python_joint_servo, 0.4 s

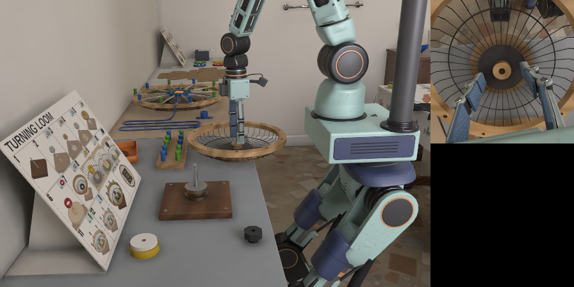R joints -3 17 -33 140 20 28 -56, 305 -138 70, 0 0 -100, -18 98 0, 68. Torso joints 334. Base. Camera 384 1102 487, -1 -94 -34, -100 2 -3
arm.servo_j([-0.060, 0.291, -0.570, 2.436, 0.349, 0.483, -0.983])
arm.gripper.move(0.068)
torso.move(0.334)
base.move(0.000, 0.000, 0.000)

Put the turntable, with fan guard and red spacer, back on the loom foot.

arm.servo_j([-0.053, 0.297, -0.557, 2.438, 0.350, 0.470, -0.976])
